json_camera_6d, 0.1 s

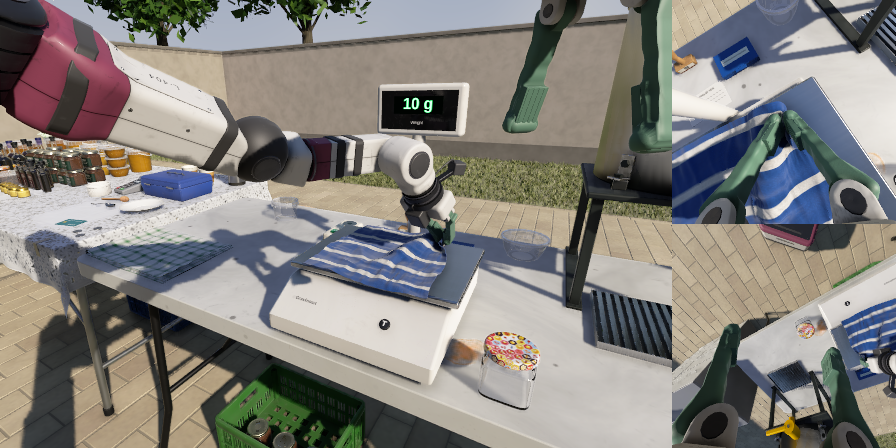R 178 -74 273, 2 94 35, -26 -33 91, 100. L 213 22 727, 48 59 65, 68 22 -70, 2. Camera 415, -2 -94 -35
{"right": {"position": [0.178, -0.074, 0.273], "rotation": [-0.967, 0.108, -0.233, -0.256, -0.329, 0.909], "gripper": 0.100}, "left": {"position": [0.213, 0.022, 0.727], "rotation": [0.562, -0.773, 0.294, 0.676, 0.224, -0.702], "gripper": 0.002}}

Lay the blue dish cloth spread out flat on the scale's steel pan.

{"right": {"position": [0.178, -0.074, 0.273], "rotation": [-0.967, 0.107, -0.233, -0.255, -0.330, 0.909], "gripper": 0.100}, "left": {"position": [0.209, 0.027, 0.741], "rotation": [0.563, -0.786, 0.255, 0.663, 0.245, -0.707], "gripper": 0.000}}
